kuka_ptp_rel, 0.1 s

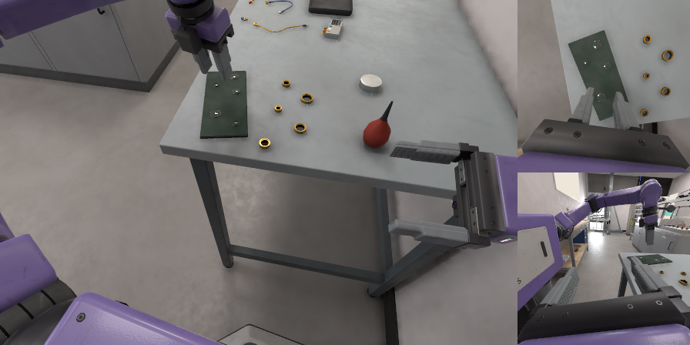R joints 168 24 -2 131 91 -92 55, 359 -85 136, -11 99 -7, 97 12 23, 94. L joints -42 131 -124 94 84 95 -1, 558 261 106, 25 -4 -97, -16 -99 0, 37. Torso joints 569. Camera 119 24 426, 56 19 -81, 32 -95 0

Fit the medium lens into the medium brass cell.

L: PTP_REL {A1 -3.07, A2 1.95, A3 0.49, A4 -3.09, A5 0.30, A6 -1.92, A7 -0.10}
L: GRIP(31.8)
